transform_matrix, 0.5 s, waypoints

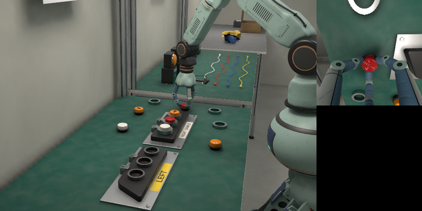R 439 -256 830, 0 0 -100, 52 85 0, 34, tips 0 -24 147, 22 13 146, -22 12 146. Base. Camera 160 1222 1368, 25 -91 -34, -96 -27 1
matrix: -0.854 0.520 -0.004 0.439 0.520 0.854 0.003 -0.256 0.005 0.001 -1.000 0.830; gripper: 0.034; thumb: 0.000 -0.024 0.147; index: 0.022 0.013 0.146; middle: -0.022 0.012 0.146
base: 0.000 0.000 0.000

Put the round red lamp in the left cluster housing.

matrix: -0.859 0.513 -0.004 0.440 0.513 0.859 0.003 -0.251 0.004 0.000 -1.000 0.865; gripper: 0.018; thumb: 0.000 -0.011 0.142; index: 0.007 0.004 0.139; middle: -0.007 0.004 0.140
